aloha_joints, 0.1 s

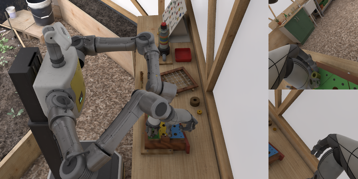R joints 65 85 -32 111 93 -80 24, 612 -384 342, 0 0 -100, 94 34 0, 66, tips 12 10 134, 25 92 135, 7 92 135, -11 43 71. L joints 92 20 -77 90 118 -56 -46, 507 -197 100, 0 -3 -100, 57 82 -2, 14, tips 16 -34 134, 26 -64 135, 7 -64 135, -11 -45 64. Torso joints 647. Base. Camera 517 -1117 1268, -7 73 -69, 100 3 -7
[1.612, 0.350, -1.346, 1.577, 2.066, -0.971, -0.796, 0.13, 0.016, -0.034, 0.134, 0.026, -0.064, 0.135, 0.007, -0.064, 0.135, -0.011, -0.045, 0.064, 1.134, 1.489, -0.551, 1.936, 1.616, -1.401, 0.426, 0.63, 0.012, 0.010, 0.134, 0.025, 0.092, 0.135, 0.007, 0.092, 0.135, -0.011, 0.043, 0.071, 0.647, 0.000, 0.000, 0.000]

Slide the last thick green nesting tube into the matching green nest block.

[1.611, 0.347, -1.347, 1.573, 2.065, -0.971, -0.797, 0.14, 0.016, -0.033, 0.134, 0.026, -0.065, 0.135, 0.007, -0.065, 0.135, -0.011, -0.045, 0.064, 1.134, 1.489, -0.551, 1.935, 1.617, -1.401, 0.426, 0.63, 0.012, 0.010, 0.134, 0.025, 0.092, 0.135, 0.007, 0.092, 0.135, -0.011, 0.044, 0.071, 0.647, 0.000, 0.000, 0.000]
